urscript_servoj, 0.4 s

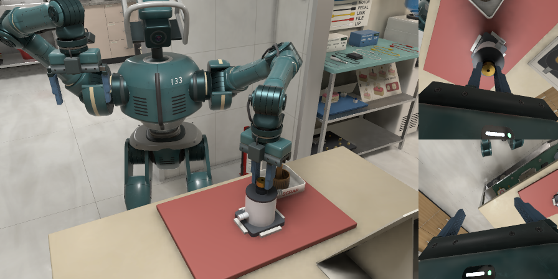R joints 154 33 -120 91 -39 101 -131, 379 -174 304, 0 0 -100, 0 100 0, 110. L joints 126 30 -128 66 -54 87 157, 562 256 145, 0 0 -100, 74 67 0, 27. Torso joints 285. Base. Camera 1231 71 642, -87 8 -49, 9 100 -1
servoj([2.6910, 0.5769, -2.0939, 1.5864, -0.6878, 1.7675, -2.2949]) # right
rq_move(0) # right
servoj([2.2000, 0.5176, -2.2399, 1.1491, -0.9505, 1.5250, 2.7443]) # left
rq_move(193) # left
set_torso([0.285])
set_base([0.000, 0.000, 0.0000])

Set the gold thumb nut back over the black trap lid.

servoj([2.6914, 0.5756, -2.0933, 1.5859, -0.6871, 1.7678, -2.2942]) # right
servoj([2.1621, 0.5474, -2.1581, 1.1581, -1.0191, 1.5587, 2.2229]) # left
rq_move(255) # left
